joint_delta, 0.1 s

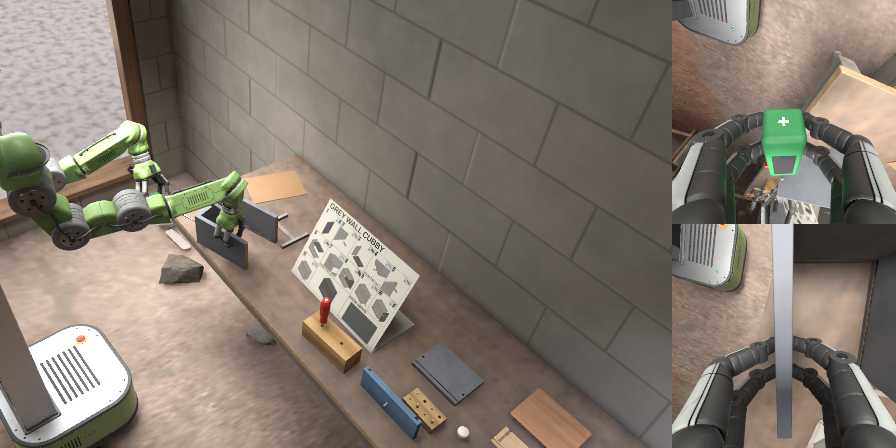R joints 15 22 58 17 50 -124 13, 601 -309 902, -1 12 -99, 96 27 2, 7, tips 18 -12 145, 18 12 146, -18 11 146, -18 -13 146. L joints -7 -1 46 66 79 -133 -97, 512 20 890, -1 -49 -87, 96 25 -16, 35, tips 19 24 146, 18 -27 145, -18 -26 145, -18 25 146. Torso joints 713. Base. Camera -189 -1561 2340, 53 51 -67, 74 -66 8

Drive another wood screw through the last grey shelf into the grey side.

R492491493503497510498493t500535476i500453463m500453462r500548462 L490502495509487518494485t499462479i498550471m500550470r500451469 B500500500
